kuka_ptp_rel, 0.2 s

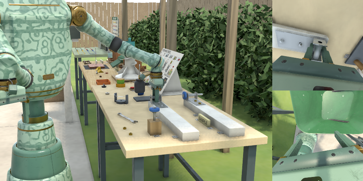R joints 34 -16 35 102 79 157 70, 429 -340 155, 0 0 -100, 0 -100 0, 110. L joints 0 59 -8 83 87 -92 81, 336 544 55, -1 0 -100, -83 56 1, 28. Torso joints 427. Base. Camera 1473 -839 511, -66 72 -22, 73 68 0

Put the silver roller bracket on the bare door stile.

L: PTP_REL {A1 -0.46, A2 0.92, A3 0.36, A4 1.06, A5 0.96, A6 -0.52, A7 0.81}
L: GRIP(28.4)
SET_base({forward 0.0, left -0.1, turn_left -0.05})
